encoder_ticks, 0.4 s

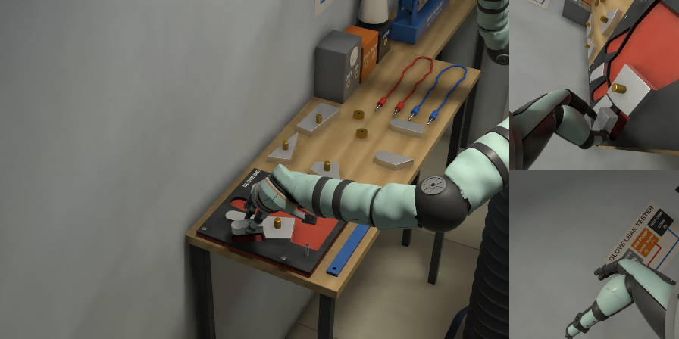R joints 44 15 -14 138 26 -91 148, 480 -72 482, 59 79 17, 81 -59 -5, 81, tips 13 -10 103, 18 89 104, 3 89 105. L joints 35 65 -38 71 111 -43 -63, 568 438 56, 36 20 -91, -56 83 -3, 12, tips 13 -21 104, 13 -54 105, 5 -38 53. Torso joints 281. Base. Camera -44 1471 1096, 40 -69 -60, -87 -49 -2
2549,2215,1893,3619,2345,1012,3738,81,13,-10,103,18,89,104,3,89,105,2441,2789,1620,2853,3311,1563,1333,12,13,-21,104,13,-54,105,5,-38,53,281,0,0,2048

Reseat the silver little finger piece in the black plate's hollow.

2551,2214,1894,3620,2346,1009,3738,81,13,-10,103,18,89,104,3,89,105,2443,2789,1588,2860,3273,1612,1329,0,14,-34,101,15,-41,101,5,-38,53,280,0,0,2048
